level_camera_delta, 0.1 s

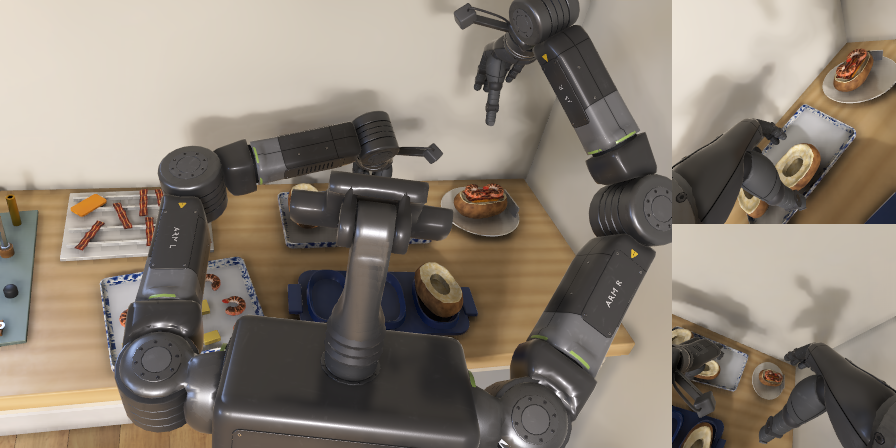R 309 506 972, 0 100 0, 5 0 100, 96, tips 15 -12 123, 21 106 124, 4 106 125, -13 107 122, -28 104 102. L 164 760 1020, 4 100 0, -15 0 -99, 85, tips 15 3 125, 24 -97 126, 6 -97 125, -10 -40 66, -21 -39 59. Base. Camera 1732, 7 63 77, 99 -11 0

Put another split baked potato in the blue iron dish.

R500500500500500500500 L488506516501481503500t500500500i500500500m500500500r500500500l501500500 B500500500
